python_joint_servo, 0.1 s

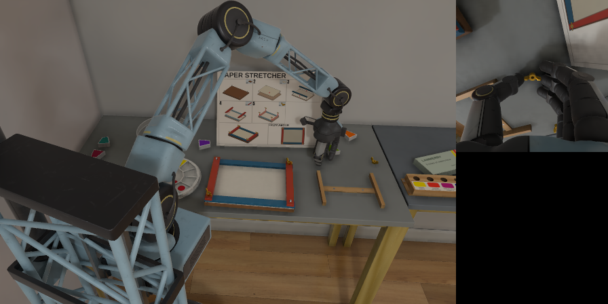R joints 0 54 -39 88 40 52 -46, 739 -315 23, 0 0 -100, 99 -11 0, 32, tips 0 -27 175, 30 23 177, 0 28 178, -30 22 177. Torso joints 448. Base. Camera -348 -398 864, 72 31 -62, 40 -92 0
arm.servo_j([0.001, 0.937, -0.676, 1.543, 0.691, 0.913, -0.801])
arm.gripper.move(0.032)
arm.move_thumb(0.000, -0.027, 0.175)
arm.move_index(0.030, 0.023, 0.177)
arm.move_middle(0.000, 0.028, 0.178)
arm.move_ring(-0.030, 0.022, 0.177)
torso.move(0.448)
base.move(0.000, 0.000, 0.000)

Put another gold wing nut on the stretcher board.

arm.servo_j([-0.002, 0.933, -0.679, 1.543, 0.686, 0.919, -0.797])
arm.gripper.move(0.017)
arm.move_thumb(0.000, -0.022, 0.174)
arm.move_index(0.030, 0.022, 0.177)
arm.move_middle(0.000, 0.021, 0.177)
